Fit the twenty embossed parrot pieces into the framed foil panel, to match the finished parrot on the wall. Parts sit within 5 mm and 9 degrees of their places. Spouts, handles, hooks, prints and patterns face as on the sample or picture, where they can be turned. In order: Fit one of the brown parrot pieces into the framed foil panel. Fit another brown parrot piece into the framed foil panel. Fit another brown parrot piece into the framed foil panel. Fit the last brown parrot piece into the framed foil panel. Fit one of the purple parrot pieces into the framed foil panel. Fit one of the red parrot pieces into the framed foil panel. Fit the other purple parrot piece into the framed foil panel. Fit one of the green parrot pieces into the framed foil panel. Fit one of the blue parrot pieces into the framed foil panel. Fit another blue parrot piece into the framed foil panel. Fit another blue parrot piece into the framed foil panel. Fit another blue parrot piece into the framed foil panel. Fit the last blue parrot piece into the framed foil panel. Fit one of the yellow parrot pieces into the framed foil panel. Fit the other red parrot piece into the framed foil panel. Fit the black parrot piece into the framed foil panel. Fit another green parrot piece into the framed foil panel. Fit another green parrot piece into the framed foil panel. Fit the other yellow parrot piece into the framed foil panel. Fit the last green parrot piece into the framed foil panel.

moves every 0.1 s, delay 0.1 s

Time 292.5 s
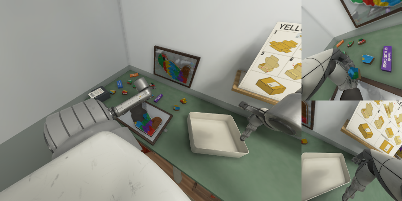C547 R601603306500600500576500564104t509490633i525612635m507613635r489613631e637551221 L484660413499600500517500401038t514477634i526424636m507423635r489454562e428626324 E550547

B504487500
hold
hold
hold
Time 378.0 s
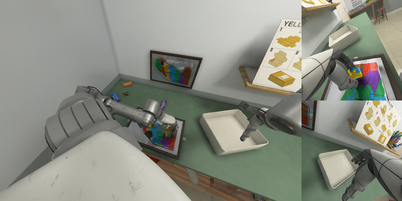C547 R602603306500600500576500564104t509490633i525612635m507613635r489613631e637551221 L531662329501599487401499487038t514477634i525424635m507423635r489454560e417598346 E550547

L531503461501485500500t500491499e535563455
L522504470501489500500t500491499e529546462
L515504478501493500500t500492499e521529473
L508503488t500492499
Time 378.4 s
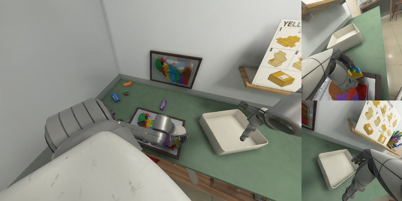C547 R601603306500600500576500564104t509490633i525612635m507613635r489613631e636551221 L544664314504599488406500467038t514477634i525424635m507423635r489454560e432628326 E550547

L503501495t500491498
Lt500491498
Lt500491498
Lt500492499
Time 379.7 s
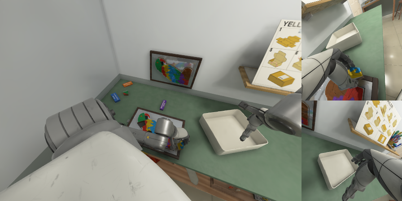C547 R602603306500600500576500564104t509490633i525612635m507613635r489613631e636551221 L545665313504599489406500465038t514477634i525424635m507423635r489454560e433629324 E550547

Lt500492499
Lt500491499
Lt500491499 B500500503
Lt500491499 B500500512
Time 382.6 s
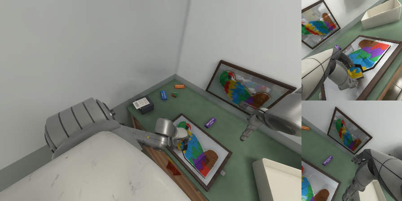C547 R602603306500600500576500564104t509490633i525612635m507613635r489613631e636551221 L545665313504599489406500465038t514477634i525424635m507423635r489454560e433629324 E550547

L498514497t499491498
L499513497t499492499
L499508498t500494499i500503500m500503499
L501505499t500498500i500501500m500501500
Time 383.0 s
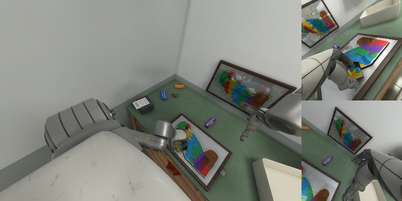C547 R602603306500600500576500564104t509490633i525612635m507613635r489613631e636551221 L544670312504599488406499466038t514477634i525424635m507423635r489454560e432630323 E550547

L501504500t500500499i500499500m500499500
Lt500501500
L500500499501500499500i500499500m500499500
L499499499501500497500t500501500i500499500m500499500
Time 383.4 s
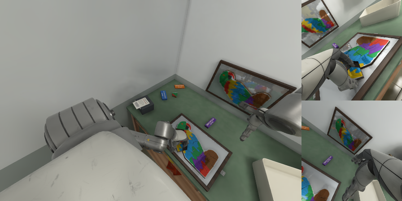C547 R602603306500600500576500564104t509490633i525612635m507613635r489613631e636551221 L545671312504599489406500466041t514479634i526422635m507421635r489454560e432630322 E550547

L498498498502500494500t500503500i500496500m500496500
L497497498504500489500t499504500i500495500m500495500r500501504
L497496498505500485500t500503500r500502506
L498496498504500486500t500501500r500503507
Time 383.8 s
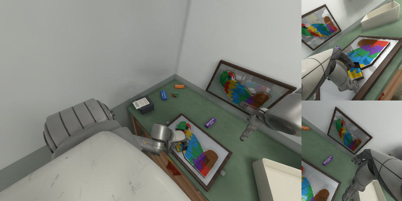C547 R601603306500600500576500564104t509490633i525612635m507613635r489613631e636551221 L544670312518598493407515467049t513482634i526417636m507417636r489455564e424630315 E550547

L501497499503500489500i500499500r500501506
L509499501502500494500r500500505
L514500502
L517500502
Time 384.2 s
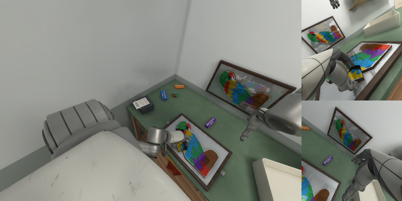C547 R602603306500600500576500564104t509490633i525612635m507613635r489613631e637551221 L547670313528596496409525467050t513482634i526417636m507416636r489456570e422631310 E550547

L515499502
L511499501
L506499500
L501498500
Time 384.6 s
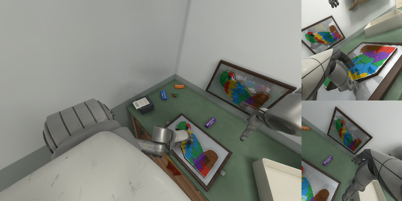C547 R602603306500600500576500564104t509490633i525612635m507613635r489613631e636551221 L553670314528596496409525467050t513482634i526417636m507416636r489456571e428633312 E550547

L499495499500500501500
L498491499498500506500
L499489500496500512500
L501491500495500516500
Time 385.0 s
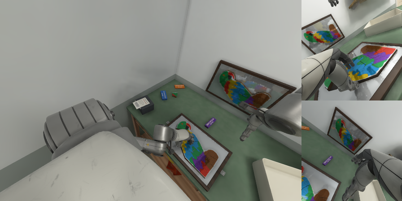C547 R602603306500600500576500564104t509490633i525612635m507613635r489613631e637551221 L552667314520598493407516467050t513482634i526417636m507416636r489456571e432633318 E550547

L503494499495501517500
L502496499497501511500
hold
hold
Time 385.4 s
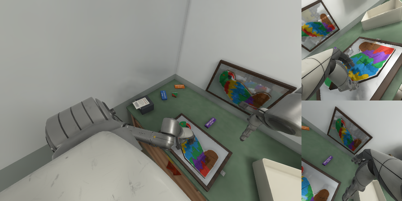C547 R601603306500600500576500564104t509490633i525612635m507613635r489613631e636551221 L552666314504599489406500467050t513482634i526417636m507416636r489456571e440631325 E550547

hold
hold
Lt500504501i499495501m499506497
Lt498512502i496485502m498520485
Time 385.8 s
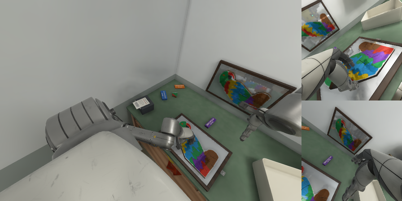C547 R602603306500600500576500564104t509490633i525612635m507613635r489613631e636551221 L552666314504599489406500467050t513483634i526415636m507417635r489456571e440631325 E550547

Lt496521500i493478500m499533466
Lt496523498i492479498m500527457
Li494486497m501515466
Lm501505483
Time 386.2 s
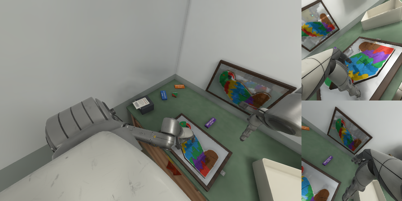C547 R601603306500600500576500564104t509490633i525612635m507613635r489613631e636551221 L552666314504599489406500467069t509506634i518392636m506451595r489456571e440631325 E550547

Lm501502492
Lm501500494
L500499500t500497501i500502501
L500497505500498500500t501493500i500505501m500500498e502497506
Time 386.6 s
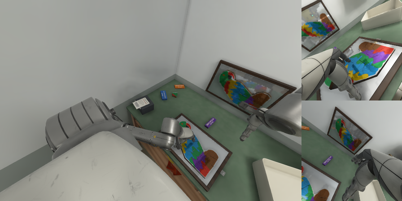C547 R601603306500600500576500564104t509490633i525612635m507613635r489613631e636551221 L552666314504599489406500467073t509509633i516388634m507453581r489456571e440631325 E550547

L500495512501496500500t502490500i500508501
L500494522501494500500t502489500i500510501
L501494532501492501500t502490500i500510500
L501494544502489501500t502490500i500510500
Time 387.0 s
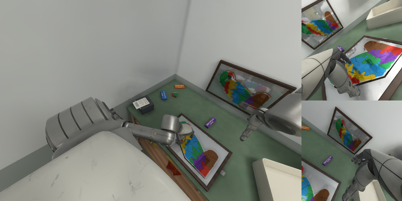C547 R601603306500600500576500564104t509490633i525612635m507613635r489613631e636551221 L553664323504599490409500459054t511496634i516400636m507453580r489456571e441629329 E550547

L502494554502486501500t501495500i500510500
L501495561502484501500t501496500i500504500
L502495563503484501500t501497500i500504500
L502496564503484501500t500496500m500500499
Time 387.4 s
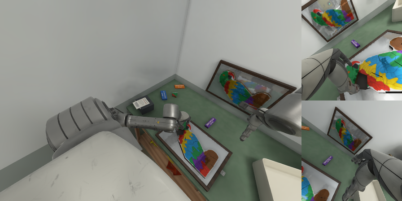C547 R601603306500600500576500564104t509490633i525612635m507613635r489613631e636551221 L553662348505600493420499441043t512490634i516409636m507453580r489456571e443626334 E550547

L502497564503483501500t500492500i500507500m500500497r500500497e515492516
L502498565503483501500t500501500i500499500m499500500r500500501e518492516
L502499565502484502500t500497500i500504500m499500500r500501500
L502500564502484502500t500503500i500498500m500500502r500500502
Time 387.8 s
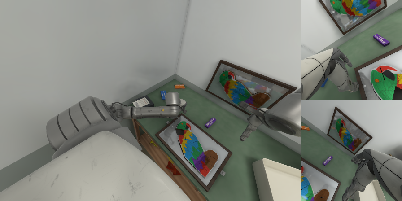C547 R601603306500600500576500564104t509490633i525612635m507613635r489613631e636551221 L554662372504600496434499425038t513486634i516412636m506453579r489456570e447624339 E550547

L502500564503483502500
L502502565503483501500
L502503564502483501500
L502504563502484502500i500499500
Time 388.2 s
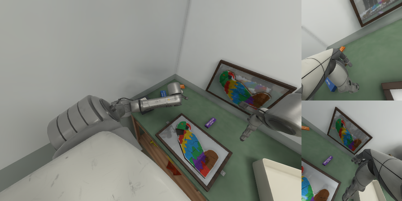C547 R601603306500600500576500564104t509490633i525612635m507613635r489613631e636551221 L555663403502600498456499410040t512488634i516411636m507453580r489456572e461620346 E550547

L503505560502485502500
L502506552502486501500e537485512
L502506541502489501500
L501506530502492501500
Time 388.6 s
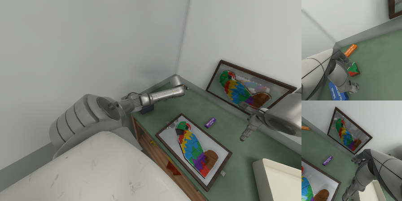C547 R601603306500600500576500564104t509490633i525612635m507613635r489613631e636551220 L555666424500600498473498404040t512488634i516410636m507453580r489456572e472616350 E550547

L501505519502495500500
L500503509502497500500
L500502502
hold
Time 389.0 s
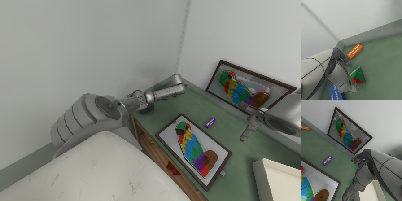C547 R601603305500600500576500564104t509490633i525612635m507613635r489613631e636551220 L556668432500600500480500402040t512488634i516410636m507453580r489456572e480613351 E550547

hold
hold
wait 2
L500498497
hold
